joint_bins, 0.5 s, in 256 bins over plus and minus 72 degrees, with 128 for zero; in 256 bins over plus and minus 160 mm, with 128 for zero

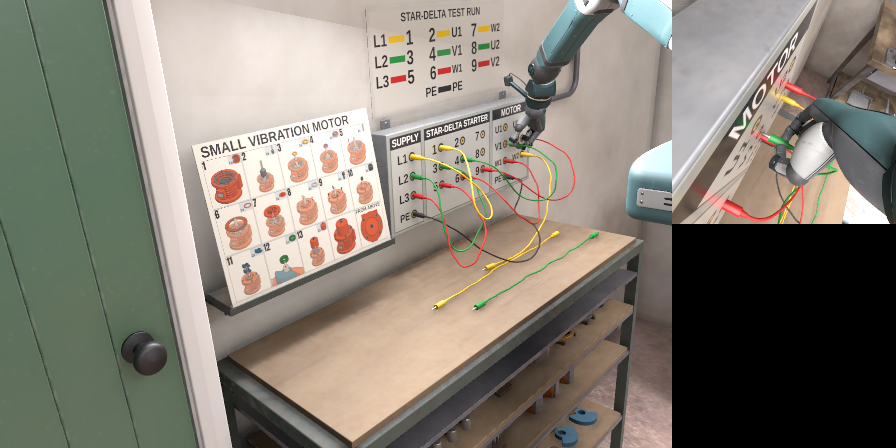R joints 34 54 73 34 68, 643 -350 1114, 35 44 -83, -2 -88 -47, 1, tips 19 35 106, 19 56 108, 6 45 63. Torso joints 870. Camera -183 1025 1472, 72 -61 -33, -66 -74 -9

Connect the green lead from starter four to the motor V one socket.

127 129 126 129 128 0 128 128 128 128 128 128 128 128 128 128
